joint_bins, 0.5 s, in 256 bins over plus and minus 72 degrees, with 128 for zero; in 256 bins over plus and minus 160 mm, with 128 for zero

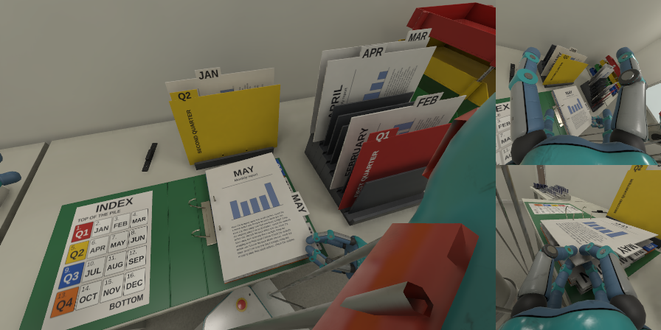R joints -32 0 11 56 125 -75 -27, 136 -230 775, 83 54 -10, 39 -70 -60, 11, tips 0 -11 122, 11 0 123, 0 13 122, -12 0 122. L joints 23 43 -41 102 -63 30 -72, 450 90 1075, 31 -93 -18, 6 -17 98, 126, tips 0 73 123, 73 0 123, 0 -73 123, -73 0 123. Torso joints 626. Base. Head -40 52. Camera 133 -48 1214, 47 -40 -79, -64 -77 0

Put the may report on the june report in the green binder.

124 131 130 127 129 122 127 22 128 127 128 129 128 128 128 128 128 127 128 128 128 128 128 128 128 128 128 255 128 128 128 128 128 128 128 128 128 128 128 128 128 128 128 128 128 128
